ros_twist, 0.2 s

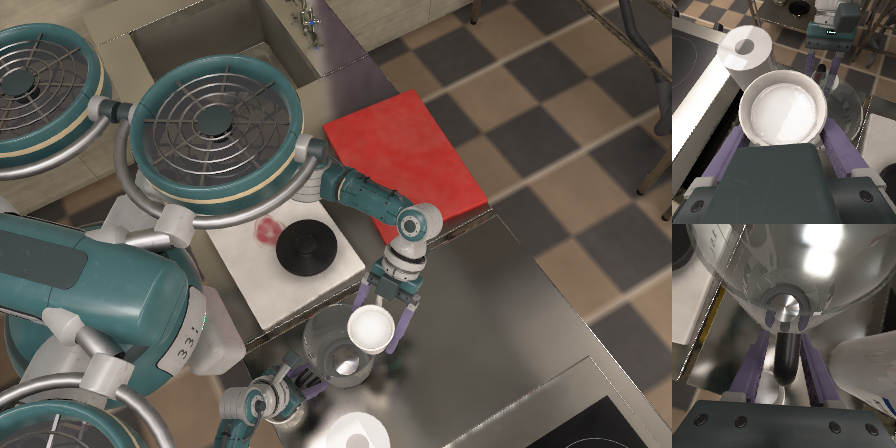R 278 40 117, 29 46 -84, 85 -52 0, 37. L 378 115 259, -19 -66 -73, -96 28 0, 70. Camera 464 -136 1204, -20 42 -89, 96 28 -8

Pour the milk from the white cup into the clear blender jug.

right_twist: {linear: {x: 0.000, y: 0.000, z: 0.000}, angular: {x: 0.00, y: 0.00, z: 0.00}}
right_gripper: {position: 0.037}
left_twist: {linear: {x: 0.000, y: -0.001, z: -0.003}, angular: {x: 0.00, y: 0.00, z: 0.00}}
left_gripper: {position: 0.060}
